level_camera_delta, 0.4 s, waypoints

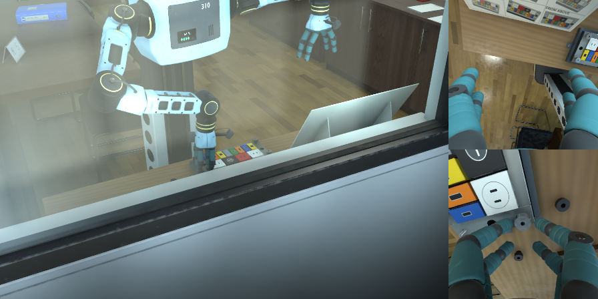R -92 899 1431, -8 100 -2, 19 0 -98, 27, tips 18 -21 131, 19 22 131, -19 21 131, -19 -21 131. L 303 628 1722, 0 100 0, -81 0 -59, 112, tips 19 66 131, 19 -66 131, -19 -66 131, -19 66 131. Base. Camera 966, -1 51 86, 100 3 0

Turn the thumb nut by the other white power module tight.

R511500487500387500499t500500500i500500500m500500500r500500500 L500500500500500500500 B500500500
